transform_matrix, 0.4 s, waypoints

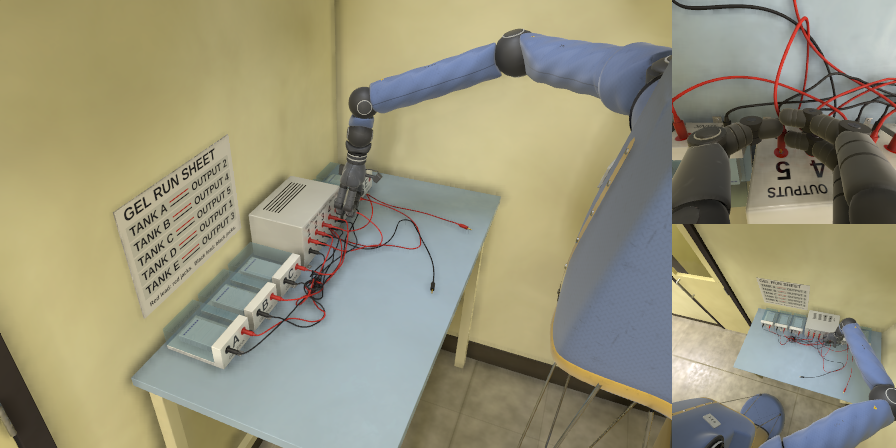R 857 -431 83, 8 12 -99, -10 99 11, 0, tips 0 -13 159, 15 4 159, -15 12 160. Base. Camera 136 843 1016, 43 -71 -55, -86 -51 -2
matrix: -0.991 -0.104 0.078 0.857 -0.094 0.988 0.119 -0.431 -0.090 0.111 -0.990 0.083; gripper: 0.000; thumb: 0.000 -0.013 0.159; index: 0.015 0.004 0.159; middle: -0.015 0.012 0.160
base: 0.000 0.000 0.000

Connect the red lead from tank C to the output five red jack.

matrix: -0.991 -0.103 0.081 0.867 -0.093 0.989 0.119 -0.430 -0.092 0.110 -0.990 0.083; gripper: 0.001; thumb: 0.000 -0.008 0.156; index: 0.015 0.001 0.158; middle: -0.015 0.006 0.158
